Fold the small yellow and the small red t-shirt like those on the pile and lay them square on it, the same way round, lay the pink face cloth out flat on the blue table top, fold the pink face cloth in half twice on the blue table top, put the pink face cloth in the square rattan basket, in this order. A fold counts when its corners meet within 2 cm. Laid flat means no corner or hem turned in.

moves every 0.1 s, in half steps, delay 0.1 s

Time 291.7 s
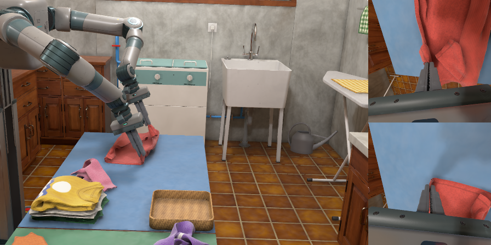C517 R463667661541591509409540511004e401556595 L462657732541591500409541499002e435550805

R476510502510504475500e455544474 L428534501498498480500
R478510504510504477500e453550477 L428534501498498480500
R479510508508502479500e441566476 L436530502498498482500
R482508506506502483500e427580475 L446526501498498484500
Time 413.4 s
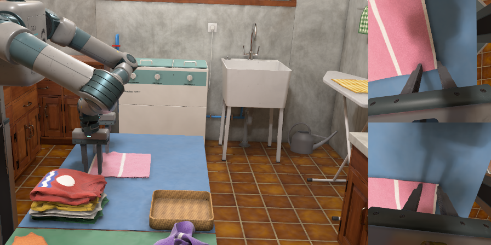C517 R419673626503600504400503503042e444573550 L416673680503600496400503503042e431591764

R494508499 L492508501
R496510498498500498503 L496512500502500500503
R496516498e501506508 L498516500
R498518500 L498518500
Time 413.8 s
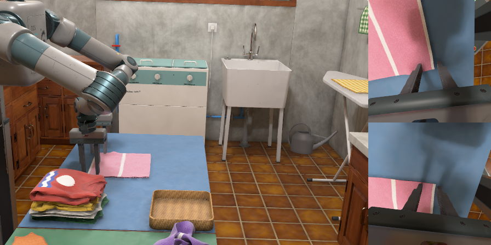C517 R417673626504600500400504503045e445574554 L414673680504600500400504503045e432593761

R498514500 L498514500
R498508500
hold
hold
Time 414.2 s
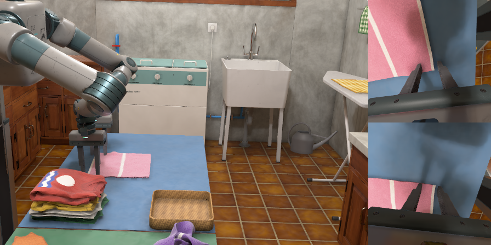C517 R417675626505600500400505503045e445575555 L414675680504600500400504503045e431594761

hold
R498504500500500502500
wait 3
R500504500500500500493 L502504500500500500493
R504504500500500500487 L504504500500500500487
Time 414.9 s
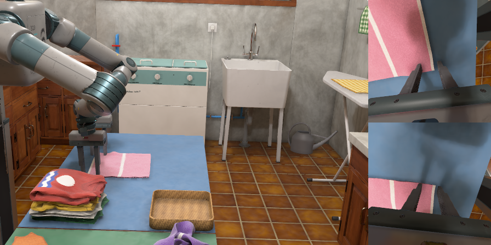C517 R417675626505600500400505503044e445575555 L414675680505600500400505503045e431594761

R504504500 L506504499
R506504499500500500494 L506506499500500500494
R508504499500500498500 L508506499500500498500
R508504499500500498495 L508506499500500498494
